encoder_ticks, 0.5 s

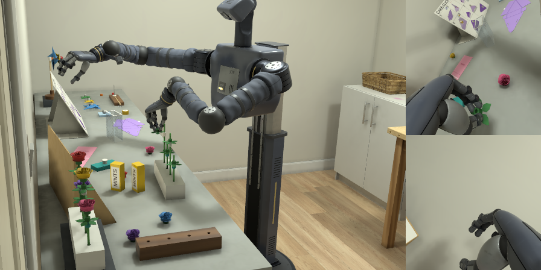R joints 90 61 -78 103 38 -43 42, 686 -280 383, 64 -6 -77, 75 28 60, 50, tips 15 14 124, 24 79 126, 6 79 125, -10 40 66, -22 39 60. L joints 68 6 -82 113 50 -73 37, 357 -162 158, 0 0 -100, -40 92 0, 7, tips 16 -33 124, 24 -53 125, 6 -55 125, -10 -42 60, -22 -40 54. Torso joints 707. Base. Camera 1362 1549 732, -56 -77 -29, -81 58 2
3069,2738,1159,3221,2480,1553,2531,50,15,14,124,24,79,126,6,79,125,-10,40,66,-22,39,60,2825,2120,1118,3331,2618,1220,2469,7,16,-33,124,24,-53,125,6,-55,125,-10,-42,60,-22,-40,54,707,0,0,2048

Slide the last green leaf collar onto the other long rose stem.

3070,2738,1159,3221,2480,1553,2530,50,15,14,124,24,79,126,6,79,125,-10,40,66,-21,39,60,2912,2228,1248,3415,2769,1130,2462,0,16,-39,123,23,-51,124,6,-51,123,-10,-42,58,-22,-41,53,707,0,0,2048
